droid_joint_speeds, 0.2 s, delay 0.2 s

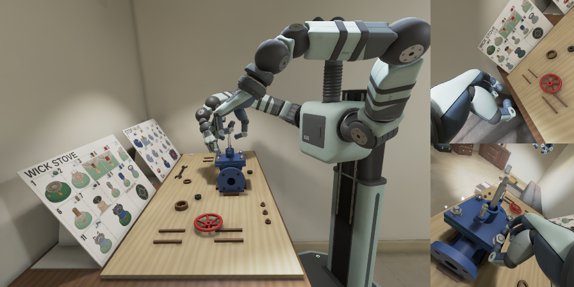R joints 119 34 58 81 39 -55 -88, 504 -115 143, -33 9 -94, 26 97 0, 13, tips 13 20 90, 14 55 92, 6 38 53, -8 36 47. L joints 158 35 29 86 44 -33 -49, 557 293 298, -1 0 -100, -98 20 1, 11, tips 14 -22 91, 14 -57 92, 5 -36 62, -8 -34 55. Torso joints 674. Base. Camera 682 774 417, -18 -95 -24, -98 20 -6

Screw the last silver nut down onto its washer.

[0.05, 0.17, 0.08, 0.35, 0.01, 0.18, 0.11, 0.84, 0.000, 0.000, 0.000, 0.000, 0.000, 0.000, 0.000, -0.004, 0.013, 0.000, 0.001, 0.010, 0.00, 0.00, 0.00, 0.00, 0.00, 0.00, 0.00, 0.86, 0.000, 0.000, 0.000, 0.000, 0.000, 0.000, 0.000, 0.000, 0.000, 0.000, 0.000, 0.000, 0.000, 0.000, 0.000, 0.00]
